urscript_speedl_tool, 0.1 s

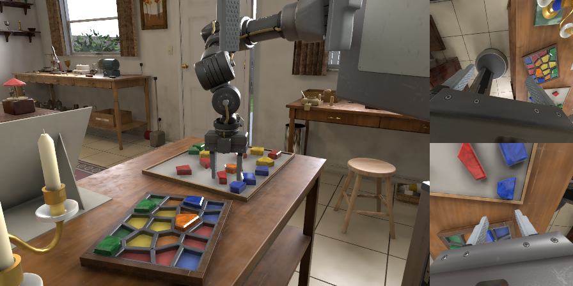R 31 327 771, 0 100 0, 98 0 -21, 58. L 54 -12 285, 0 100 0, -64 0 77, 110. Base. Camera 406, 0 29 96, 100 0 0

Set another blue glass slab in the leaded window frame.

speedl(in_tool([0.213, 0.103, 0.014, -0.03, -0.03, -0.51]), a=5) # right
rq_move(120) # right
speedl(in_tool([0.000, 0.000, 0.000, 0.00, 0.00, 0.00]), a=5) # left
rq_move(0) # left
set_base([0.000, 0.000, 0.00])
